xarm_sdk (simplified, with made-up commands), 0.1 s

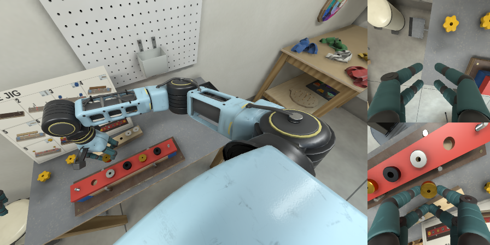R 433 54 107, 0 -1 -100, 61 79 -1, 23, tips 18 -20 131, 19 20 131, -19 6 126, -19 -5 126. L 464 372 121, 0 0 -100, -5 -100 0, 20, tips 19 18 131, 19 -18 131, -19 -18 131, -19 18 131. Base. Camera 109 -44 577, 43 -37 -82, -64 -76 0
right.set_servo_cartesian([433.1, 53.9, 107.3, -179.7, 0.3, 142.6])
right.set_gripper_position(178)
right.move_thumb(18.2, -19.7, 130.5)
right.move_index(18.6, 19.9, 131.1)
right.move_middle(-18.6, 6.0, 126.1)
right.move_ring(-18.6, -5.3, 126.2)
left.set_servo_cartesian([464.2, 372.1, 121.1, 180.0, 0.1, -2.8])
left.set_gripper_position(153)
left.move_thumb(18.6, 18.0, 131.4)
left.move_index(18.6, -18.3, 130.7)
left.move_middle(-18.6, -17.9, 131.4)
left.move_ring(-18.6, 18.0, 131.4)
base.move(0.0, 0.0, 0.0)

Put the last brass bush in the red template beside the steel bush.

right.set_servo_cartesian([404.3, 114.4, 111.7, -180.1, 0.3, 146.6])
right.set_gripper_position(64)
right.move_thumb(18.2, -2.1, 124.3)
right.move_index(18.6, -7.1, 119.1)
right.move_middle(-18.6, -4.4, 120.8)
right.move_ring(-18.6, 4.3, 121.0)
left.set_servo_cartesian([464.1, 372.0, 121.1, 179.9, 0.1, -2.8])
left.set_gripper_position(155)
left.move_thumb(18.6, 18.2, 131.7)
left.move_index(18.6, -19.1, 130.8)
left.move_middle(-18.6, -17.8, 131.5)
left.move_ring(-18.6, 17.6, 131.6)
base.move(0.1, 0.0, 0.0)
